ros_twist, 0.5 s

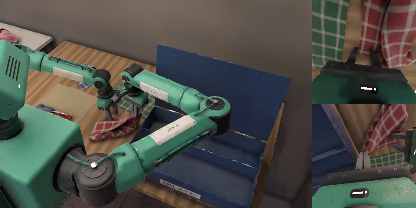R 532 -105 120, 0 1 -100, 17 99 1, 2. L 562 35 17, 0 -18 -98, -100 0 0, 39. Base. Camera -251 -567 1041, 65 30 -69, 43 -90 1

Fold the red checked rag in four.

right_twist: {linear: {x: 0.000, y: 0.000, z: 0.000}, angular: {x: 0.00, y: 0.00, z: 0.00}}
right_gripper: {position: 0.000}
left_twist: {linear: {x: -0.001, y: -0.001, z: -0.009}, angular: {x: 0.00, y: 0.00, z: 0.00}}
left_gripper: {position: 0.036}
cmd_vel: {linear: {x: 0.000, y: 0.000}, angular: {z: 0.000}}
